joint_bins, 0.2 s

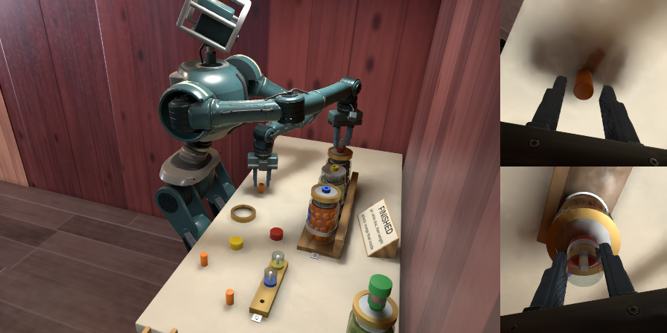R joints 95 -14 -90 53 -85 92 123, 482 132 222, -1 1 -100, -83 -56 0, 35. L joints 64 21 -102 131 58 -90 44, 212 38 44, -1 0 -100, 93 36 -1, 37. Torso joints 397. Base. Camera 595 -1185 791, -29 83 -47, 94 34 2

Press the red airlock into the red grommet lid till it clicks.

128 128 128 128 128 128 128 125 128 128 129 128 128 128 130 40 128 128 128 128
